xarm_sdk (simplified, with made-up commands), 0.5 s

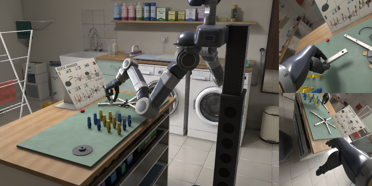R 270 -402 172, 0 0 -100, 71 71 0, 96, tips 15 -12 123, 21 106 124, 4 106 125, -13 107 122, -28 104 102. L 532 150 110, 0 1 -100, -94 -34 0, 3, tips 15 -33 124, 16 -58 125, 7 -45 63, -10 -43 56, -22 -42 51. Base. Camera -248 1390 603, 42 -86 -30, -90 -43 -1
right.set_servo_cartesian([270.4, -401.6, 172.2, 179.8, 0.0, 135.1])
right.set_gripper_position(850)
right.move_thumb(14.9, -12.0, 123.1)
right.move_index(21.1, 105.7, 124.2)
right.move_middle(4.0, 106.3, 125.3)
right.move_ring(-12.5, 106.7, 121.6)
right.move_little(-28.1, 104.4, 102.2)
left.set_servo_cartesian([531.6, 150.1, 109.6, -179.8, 0.6, -70.4])
left.set_gripper_position(26)
left.move_thumb(15.2, -33.4, 124.5)
left.move_index(15.8, -57.8, 125.3)
left.move_middle(6.8, -44.9, 62.8)
left.move_ring(-9.9, -43.2, 55.6)
left.move_little(-21.9, -41.9, 50.5)
base.move(0.0, 0.0, 0.0)

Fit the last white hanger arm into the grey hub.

right.set_servo_cartesian([270.3, -401.7, 172.3, 179.7, 0.0, 135.2])
left.set_servo_cartesian([537.1, 70.7, 55.7, -179.8, 0.5, -86.6])
left.set_gripper_position(0)
left.move_thumb(16.1, -43.0, 121.3)
left.move_index(17.1, -49.5, 122.4)
left.move_middle(6.8, -44.9, 62.7)
left.move_ring(-10.1, -43.5, 55.5)
left.move_little(-21.5, -41.9, 50.4)
base.move(0.0, 0.2, 0.0)
